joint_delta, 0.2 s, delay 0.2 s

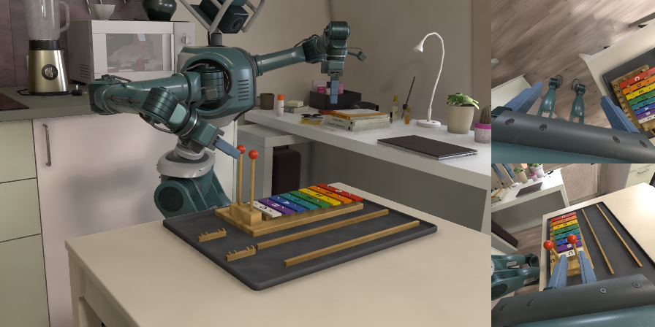R joints 94 136 -89 93 143 -87 -81, 179 -565 1055, 63 54 -56, 64 -77 -3, 21. L joints 105 14 -80 90 -75 103 -100, 417 2 1113, 0 0 -100, 0 -100 0, 110. Torso joints 391. Base. Camera 369 -1697 1334, -13 96 -26, 99 14 2

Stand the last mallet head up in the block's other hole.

done
